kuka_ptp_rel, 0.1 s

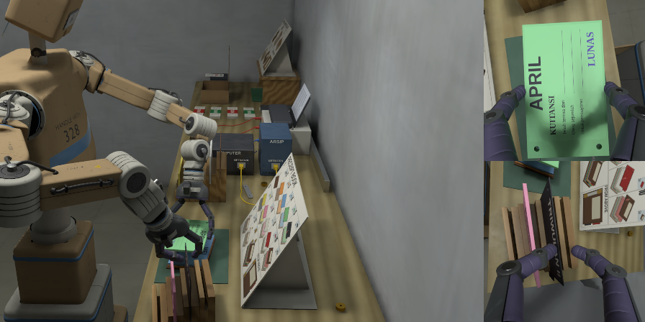R joints 76 71 -80 113 -56 1 127, 411 -307 191, 33 43 -84, 94 -2 35, 18, tips 0 -18 146, 0 17 147. L joints 66 5 -77 68 -70 -10 136, 394 -17 86, -5 -43 -90, -99 12 0, 99, tips 0 59 147, 0 -57 148. Torso joints 551. Base. Camera 510 -1379 859, 2 93 -37, 100 -1 2

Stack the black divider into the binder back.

R: PTP_REL {A1 0.77, A2 -0.18, A3 -2.94, A4 -0.57, A5 2.12, A6 -0.30, A7 -0.67}
R: GRIP(18.5)
L: PTP_REL {A1 0.00, A2 1.10, A3 -0.13, A4 0.68, A5 0.02, A6 0.37, A7 -0.41}
L: GRIP(84.4)
